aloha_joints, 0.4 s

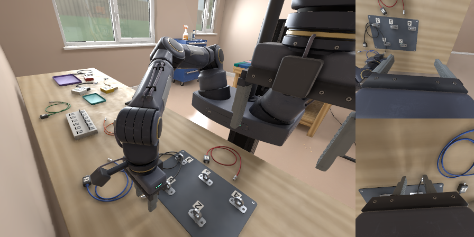R joints -13 86 33 36 -54 75 -140, 625 58 36, 0 0 -100, 1 -100 0, 44. L joints -4 26 0 78 -21 78 9, 514 249 292, 0 0 -100, 0 100 0, 110. Torso joints 541. Base. Camera 751 281 426, -61 -60 -51, -72 69 5
[-0.071, 0.458, 0.004, 1.360, -0.358, 1.364, 0.155, 1.00, -0.227, 1.508, 0.572, 0.629, -0.945, 1.315, -2.452, 0.40, 0.541, 0.000, 0.000, 0.000]

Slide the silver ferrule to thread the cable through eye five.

[-0.071, 0.457, 0.004, 1.360, -0.358, 1.364, 0.155, 1.00, -0.181, 1.318, 0.629, 0.873, -0.958, 1.351, -2.350, 0.55, 0.541, 0.000, 0.000, 0.000]
